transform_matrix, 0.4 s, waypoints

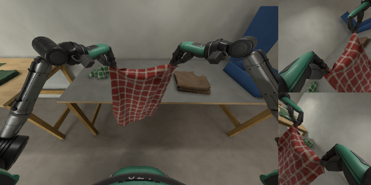R 523 -165 361, 37 32 -87, 66 57 49, 0, tips 19 44 125, 22 54 127, 5 43 123, -12 47 122, -28 49 109. L 504 122 360, 41 -25 -88, -75 46 -48, 0, tips 13 -45 124, 21 -49 125, 4 -49 126, -12 -47 122, -28 -49 110. Base. Head 0 42. Camera 107 0 577, 70 0 -71, 0 -100 0
right matrix: -0.653 0.661 0.370 0.523 0.757 0.569 0.321 -0.165 0.002 0.490 -0.872 0.361; gripper: 0.000; thumb: 0.019 0.044 0.125; index: 0.022 0.054 0.127; middle: 0.005 0.043 0.123; ring: -0.012 0.047 0.122; little: -0.028 0.049 0.109
left matrix: -0.525 -0.748 0.406 0.504 -0.851 0.459 -0.254 0.122 0.004 -0.479 -0.878 0.360; gripper: 0.000; thumb: 0.013 -0.045 0.124; index: 0.021 -0.049 0.125; middle: 0.004 -0.049 0.126; ring: -0.012 -0.047 0.122; little: -0.028 -0.049 0.110
base: 0.000 0.000 0.000
head: 0.001 0.733

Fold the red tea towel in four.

right matrix: -0.578 0.707 0.408 0.517 0.816 0.500 0.290 -0.163 0.001 0.500 -0.866 0.362; thumb: 0.020 0.081 0.102; index: 0.018 0.026 0.113; middle: 0.005 0.037 0.119; little: -0.028 0.050 0.109
left matrix: -0.564 -0.718 0.407 0.518 -0.826 0.487 -0.284 0.145 0.006 -0.497 -0.868 0.361; thumb: 0.020 -0.082 0.102; index: 0.018 -0.028 0.114; middle: 0.005 -0.035 0.118; little: -0.028 -0.049 0.109
head: -0.001 0.733
